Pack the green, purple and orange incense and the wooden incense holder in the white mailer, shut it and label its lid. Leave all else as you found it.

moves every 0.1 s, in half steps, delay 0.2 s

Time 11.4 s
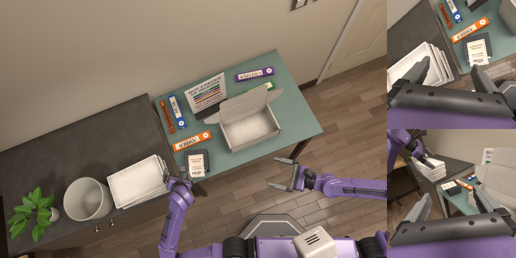C569 R529799302408523531530492595094e657760265 L429810304475577559588543481094e421821211

hold
R500498502
R503492510502504502500
R507482523503510506500e504506500
R514470541505516510500e510510499
R523460560507524511500e514516500
R537452580507534511500e518520500
R551452597507542509500e520524500
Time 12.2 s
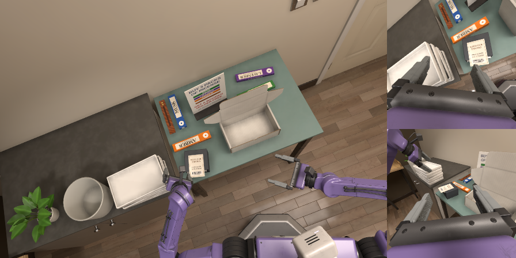C569 R531795307410519538537491592094e659761265 L429810304475577559588543481094e421821211

R568458609505550506500e524526497
R587470615500554498500e526530495
R605488611493558489500e527532493
R618508604484556482500e529534491
R622530585475550473500e527534491
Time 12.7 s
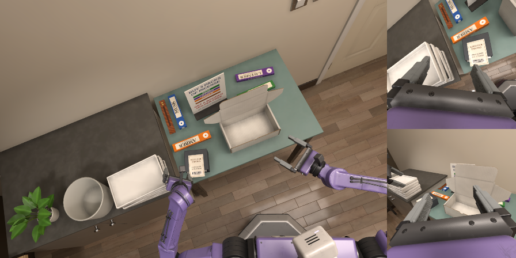C569 R545787329427516566565490575094e663767264 L429810304475577559588543481094e421821211

R622548563466542467500e527532489
R613564536458530464500e525532489
R602570509452516463500e525530487
R585570485448504467500e523530487
R567562467449492471500e521526488
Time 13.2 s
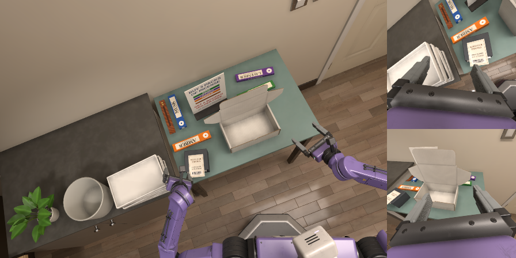C569 R568796341453545576582489557094e669774262 L429810304475577559588543481094e421821211

R550554456453484479500e517524488
R535542452458480484500e515518488
R523530453467480490500e511516491
R516518460473482493500
R509510473483486496500
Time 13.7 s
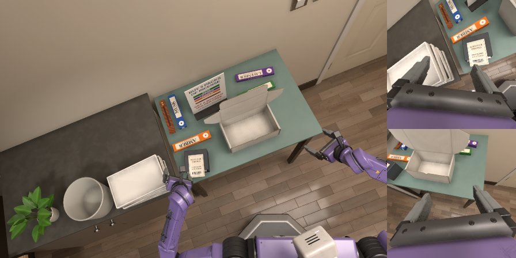C569 R578807333456572554575496566094e673778259 L429810304475577559588543481094e421821211

hold
hold
R500500498498500500500
hold
hold
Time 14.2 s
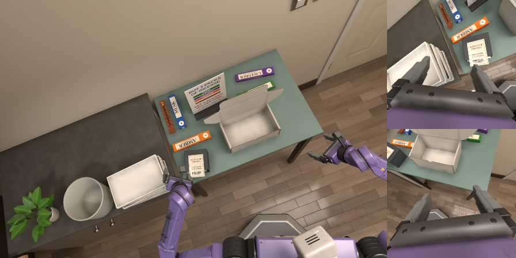C569 R580808330455577545571500571094e673779259 L429810304475577559588543481094e421821211

R500500500
R500498500 L500496500
R500488500e500488500 L500488500e500488500
R500474500e500474500 L500472500e500472500
R500454500e500458500 L500456500e500456500
R500440500e500446500 L500440498e498444504
R500436500e500442500 L500436498e498440504
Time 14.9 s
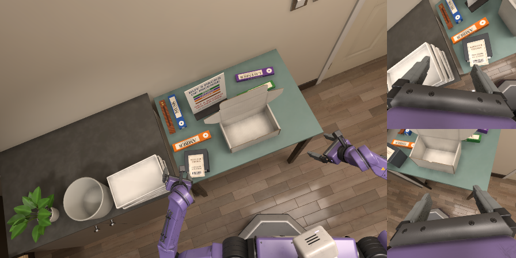C569 R579805330455577545571500571094e673776259 L429807305475577559588543481094e421818211

R500436500e500440500 L500436500e498438504
R500440500e500442500 L502440500e500440500
R500440500e500442500 L502440500e500440500
R500444500e500442500 L500442500e500442500
R500442500e500442500 L500442500e500444500
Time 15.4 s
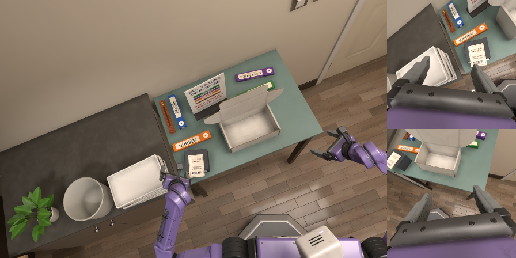C569 R579793330455577545571500571094e673764259 L429795304475577559588543481094e420806212

R500442500e500442500 L500442500e500442500
R500442500e500442500 L500444500e500442500
R500444500e500444500 L500446500e500444500
R500452500e502448500 L500452500e502450498
R500466500e502458500 L500466500e503460494
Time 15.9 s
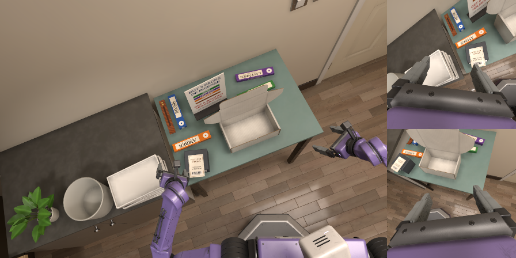C569 R579781330455577545571500571094e673753259 L429783304475577559588543481094e420794212

Re502474500
hold
hold
L500498500
hold
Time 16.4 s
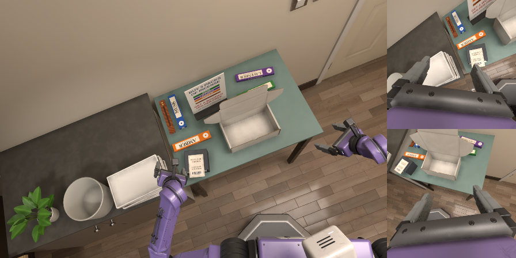C569 R579776330455577545571500571094e673747259 L429778304475577559588543481094e421789211

hold
B502500499
B509500494
B521500486
B535499478
R503504512 L504502514 B546499470
B555498465
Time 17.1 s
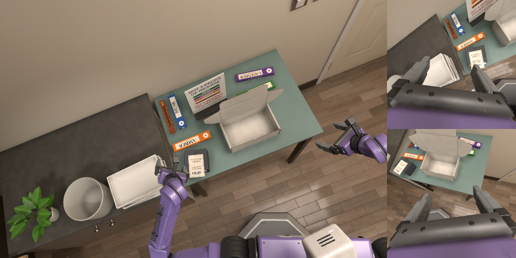C569 R582775333456576547572499569094e675747262 L431777311476577560588543479094e421789223

B562498461
R504500500 B567498458
B568497458
L502500502 B566497457
B562498461
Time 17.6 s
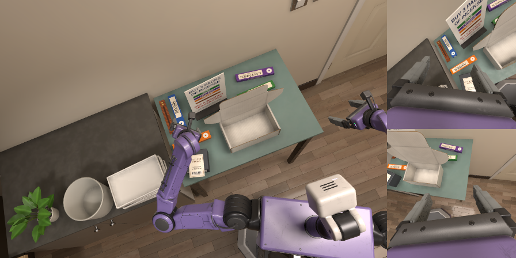C569 R601776360462577552581500559094e684747276 L448778358485577562584543468094e427789273

L502498498 B556498467
B547499471
B536499477
B524499485
R495496492 L495496490 B511500493
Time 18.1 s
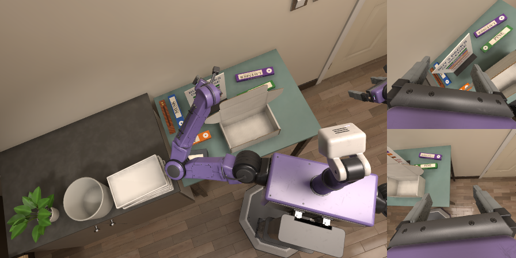C569 R623776382469577556588500548094e692747287 L471778400492577563579543457094e437789315

B502500503
B499500513
B499500523
R498500502 L498502500 B500500533
B500500542
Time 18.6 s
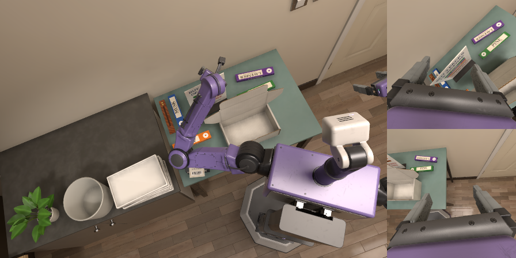C569 R623776385469577557588500548094e693747292 L471777403492577564579543457094e437789315

R498500504 B501500551
L498500498 B500500559
B500500566
L496500496 B500500571
R498500500500498500500 B500500577
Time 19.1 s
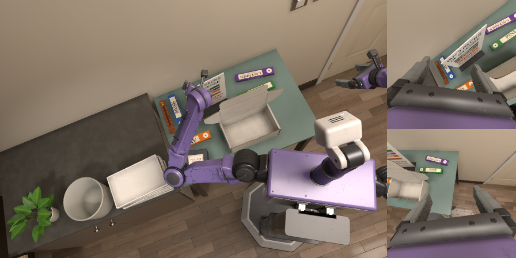C569 R603776395460577550578500562094e687747317 L450778386481577561586543472094e432789290

B500500581
B500500584
L500498498 B500500585
B500500585
B500500584
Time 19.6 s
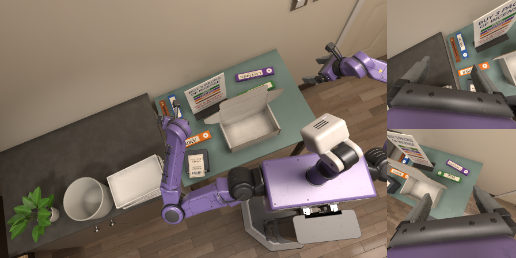C569 R567776402447577536557500582094e670747351 L424778350465577553590543497094e433789252

B500500582
B500500580
B500500575
B500500569
B500500562
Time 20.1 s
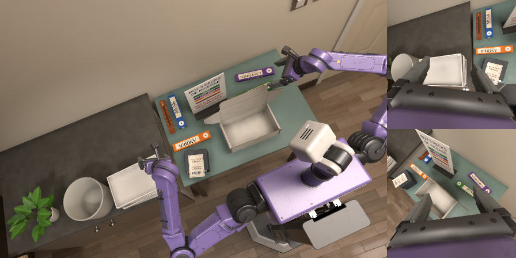C569 R530776398439577519530500595094e643747379 L408778306451577541587543523094e445789216

B500500555
L502500502 B500500546
B500500537
R502500502 B500500528
L500500504 B500500518
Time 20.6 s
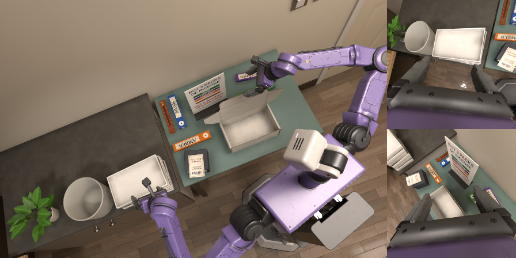C569 R506776389436577507510500599094e623747393 L405778274444577530581543540094e458789196

R504500502500502500500 B500500508
hold
hold
hold
hold
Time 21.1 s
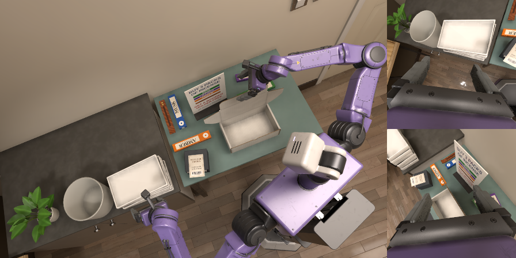C569 R501776386436577504506500600094e619747395 L405778267442577528579543544094e461789192

L500500500
hold
hold
R508524537500498500466 L509518541500514496466
R514546573500496500500 L519536580499530494500
R521570604 L526550614497542490500
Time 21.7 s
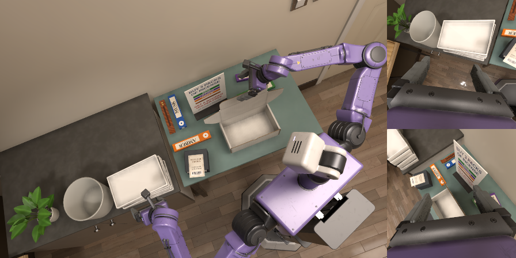C569 R502776387436577504506500600086e619748395 L405778269443577528579543543094e460789192

R524580614500494500500 L532554623495546490500
R530588613500494500500 L535556621493548489500
R534590605500494498500 L539560614493548489500
R535594597500494498500 L542562608493548487500
R536598593500492498500 L544564606492548485500
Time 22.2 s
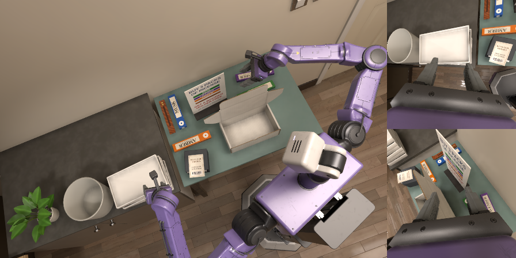C569 R507792408436577501502500600060e624756395 L411789292459582540591538515060e453782197

R538604590500492500500 L544566606492548485500
R540608588500490500500 L546570608494548483500
R541610584500490500500 L548574607494546483500
R541608582500490500500 L549578603496546482500
R543606580502490500500 L549582601496546482500
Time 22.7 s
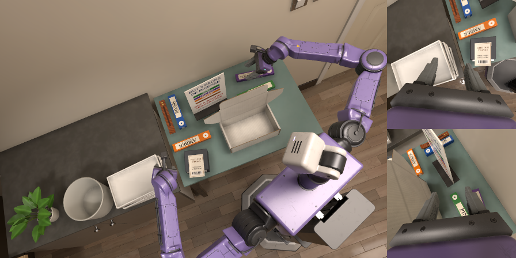C569 R514812426437577497496501600060e626763395 L420802313482588545594528483060e444766206

R543606582502490500500 L549584601498546482500
R545606582502490500500 L549584599498546482500
R547608583502492500500 L549584597500548482500
R545610580502492498500 L548584591500548482500
R540612574502494500500 L546584588502548482500
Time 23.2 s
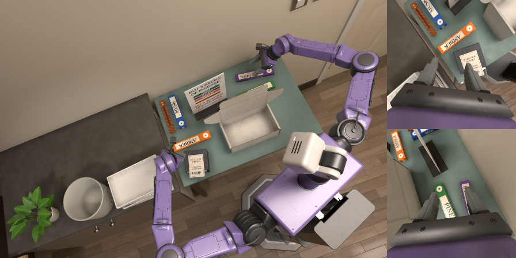C569 R522834443437577492489501599060e621769397 L429819333507590543587516453060e436753227

R529612559502494500500 L543582582502546484500
R517606542 L541580578502548484500
R507576525 L540578574500548486500
R501542512 L540578570500548486500
L541578566499548488500
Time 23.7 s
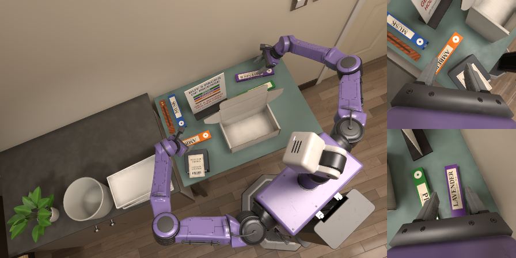C569 R528855454438578490485500599060e611779400 L437835349531588537568507427060e432757251

R500502500500500500500 L541582560499548488500
L540590552499548490500
L539594544497544492500
L529574529497530494500
L518542516500516498500
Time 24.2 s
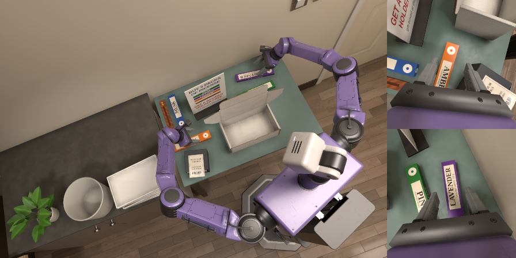C569 R528857455438578491485500599060e610780400 L445852361547585522541501409060e436771274

hold
hold
hold
L500500500500500500500
hold
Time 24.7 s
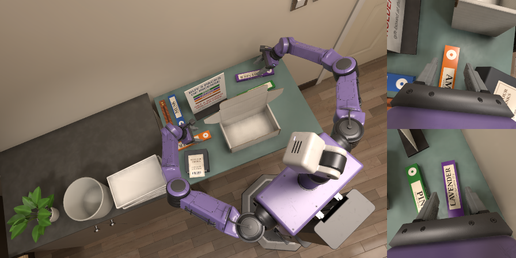C569 R528857455438578491485500599060e610780400 L447857363550585518534500406060e438775279

hold
L504520502
L508540503
L511558505
L513560507
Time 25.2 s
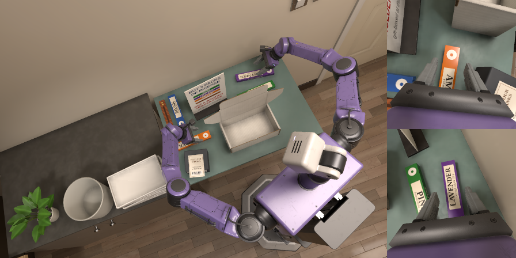C569 R528857455438578491485500599060e610780400 L447860363550585518534500406060e439776280

L511552505
L510542503
L506526501
hold
hold
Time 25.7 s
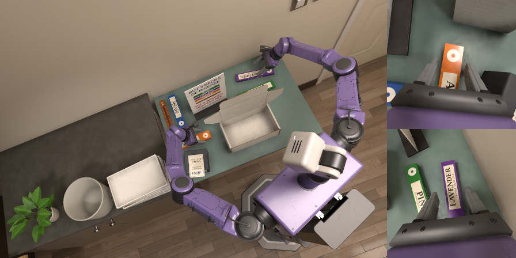C569 R528857455438578491485500599060e610780400 L450870364550585518534500406060e442783283

hold
L500500500500500500482
hold
hold
hold
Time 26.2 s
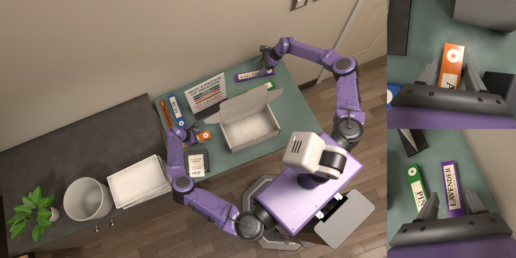C569 R528857455438578491485500599060e610780400 L450870364550585518534500406044e442783283

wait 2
L500476500
L500450498
L505418493
L513400487
L532392476
L552394464
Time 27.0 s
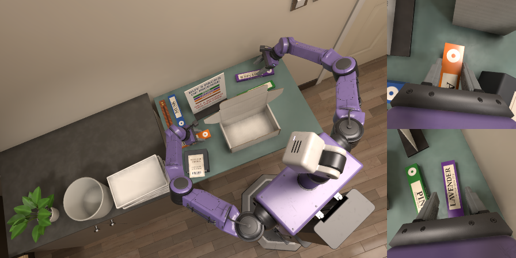C569 R528857455438578491485500599060e610780400 L450862364550585518534500406043e439776279

L578406459e478428444
L600420461e487432455
L620436471e495446474
L631452486
L635462503
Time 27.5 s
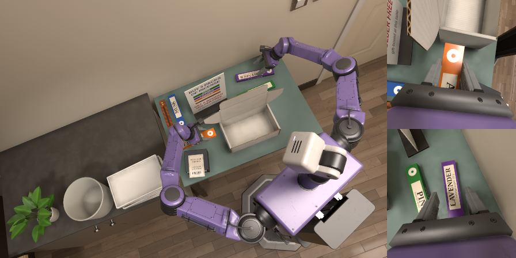C569 R528857455438578491485500599060e610780400 L463843357549585519534501406044e435763269

R500500500 L637470519
L636478531
L637486537
L637492543
L636498548e552492587
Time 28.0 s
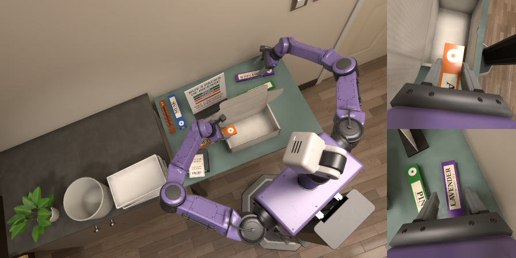C569 R528857455438578491485500599060e610780400 L490836360549585518534500406044e438758277

L632504550e560494590
L628510552
L620520551
L606528547
L572526532
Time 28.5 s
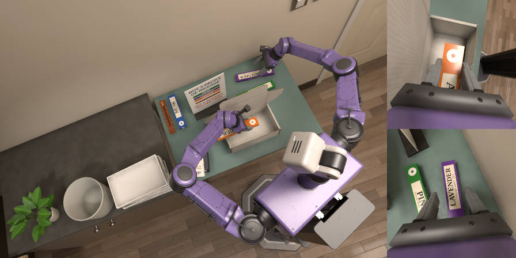C569 R528857455438578491485500599060e610780400 L516837369550585518534500406044e450758295

hold
L511506507
hold
hold
hold
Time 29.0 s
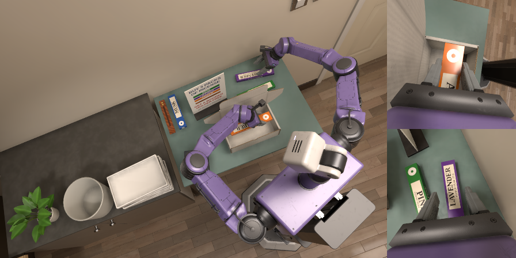C569 R528857455438578491485500599060e610780400 L528841375550585518534500406044e456760302

L498532500
R500504500 L496566500500498500500
R496520498 L496596498
R490540499 L496606498
R488556499 L498608498e515564512
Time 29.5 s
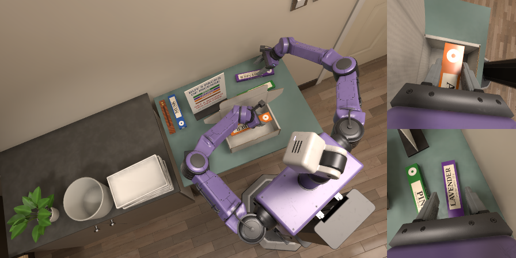C569 R528857455438578491485500599060e609780400 L528846375550585518535500406044e457765303

R488558499 L500602500e522562516
R490552497 L500584500
R492542497 L500562500
R494526497 L500536498
hold
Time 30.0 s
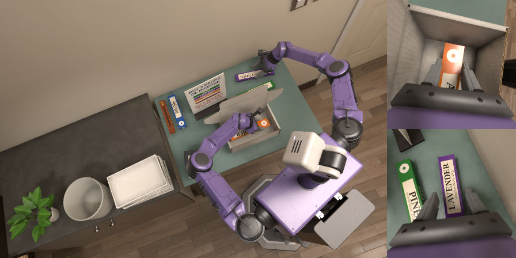C569 R526867455438578490485500599060e603786400 L527866375550585518535500406044e460777305

hold
hold
R500500500
R500500500500498500482 L500500500500500500514
hold
hold
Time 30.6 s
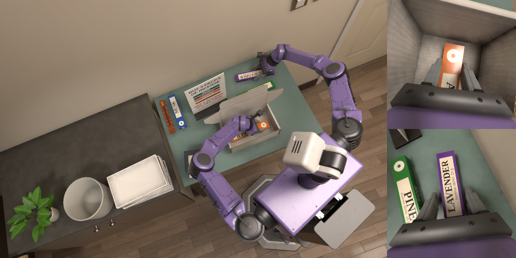C569 R525870454438578491485500599060e602787399 L527870375550585519535500406044e460778305

hold
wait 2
R500474500 L500470500
R502452498 L500442500
R515438490 L500416500
R534442478 L500410498
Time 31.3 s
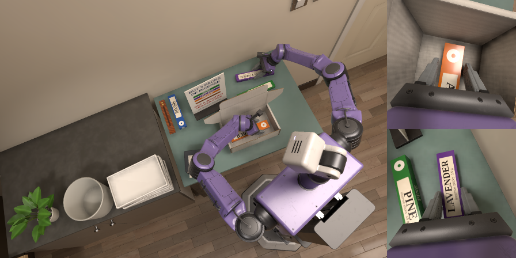C569 R525869454438578490484500599043e603785400 L527868375550585519535500406058e460776305

R563454455500498500500 L500408498
R590466436500496500500 L498408496
R606476418500494500500 L483408488e477440476
R613482409500494500500 L463408476e463436458
R614486401498492500500 L433410461
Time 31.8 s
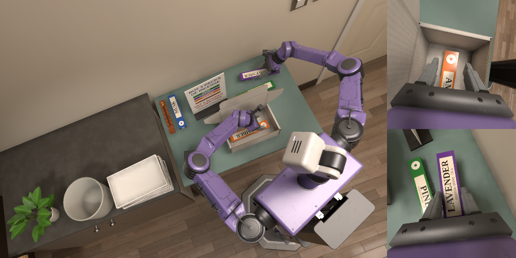C569 R535859448438578490484500599043e623777396 L527850375550585519535500406058e456765302

R612488399498492500500 L412414449
R609486396498490500500 L395418441
R607484394500488500500 L389424438
R605480392500486500500 L384428436
R599474389498486500500 L384434434
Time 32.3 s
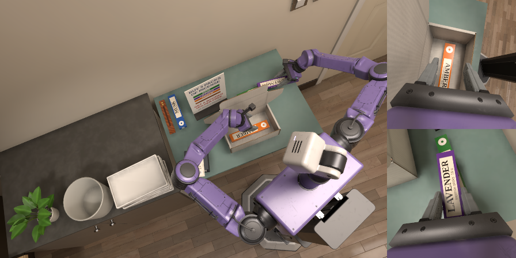C569 R558856429439578487479500598043e646773382 L512832366550585519535501406058e444754286

R580466389498486500500e573478397 L380436435e460474390
R559456391498486500500e560476401 L380438433
R525450399500486498500e542474423 L378442433e484482427
R492446408498488498500 L378444433e480492393
R453446417498488500500 L376450431e487498399
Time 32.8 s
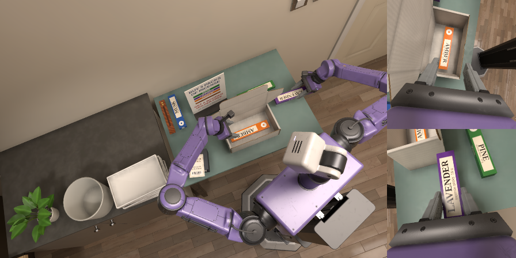C569 R575850407440578482470499596043e661769362 L489819353550585519535501406058e436749264

R421448420498490500500 L374454429
R393454427e482498534 L373458427
R378462433 L373462427
R369472438 L371464427
R365478440 L373464427
